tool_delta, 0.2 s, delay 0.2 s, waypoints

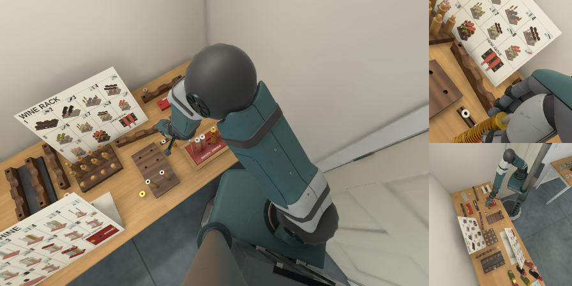R -192 752 323, -1 100 0, -75 -1 66, 17, tips 15 29 124, 24 61 125, 6 62 125. Base. Head 18 69. Camera 924, 0 93 36, 100 0 0

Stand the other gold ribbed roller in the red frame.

R399466503500499523486t501517495i498492498m500491496 E499500
